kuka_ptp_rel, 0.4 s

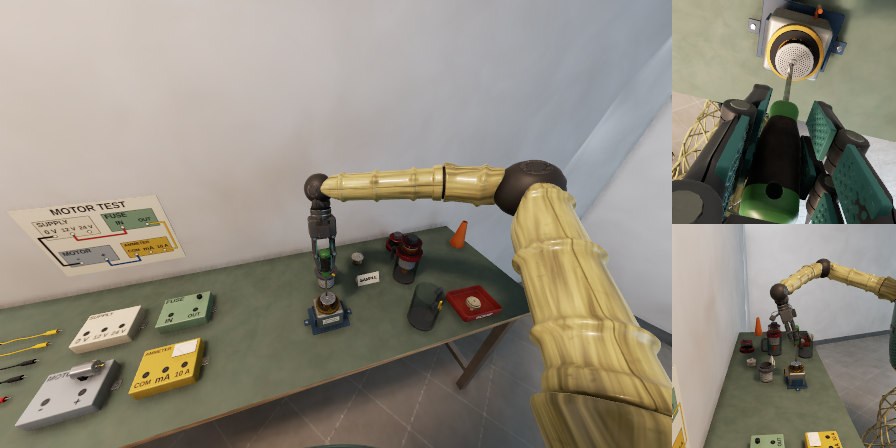R joints 106 26 74 99 -61 -88 -122, 670 -2 1123, -30 -4 -95, 16 -99 -1, 31. Torso joints 751. Base. Camera 139 -5 1618, 83 -5 -56, -6 -100 0

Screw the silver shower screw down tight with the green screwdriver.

PTP_REL {A1 -0.17, A2 0.88, A3 -1.08, A4 0.63, A5 0.21, A6 2.56, A7 4.75}
GRIP(0.1)
